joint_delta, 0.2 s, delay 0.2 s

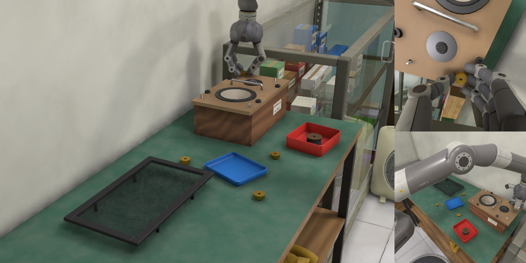R joints 38 67 -6 46 -14 78 -66, 638 -489 148, 4 0 -100, 100 1 4, 25, tips 0 -23 175, 30 17 176, 0 25 179, -30 16 176. Torso joints 843. Base. Camera 378 1218 683, 22 -88 -41, -97 -24 -1

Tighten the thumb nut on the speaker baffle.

R455501406512581493956485t500509496i500500500m500490498r500500500 B500500500
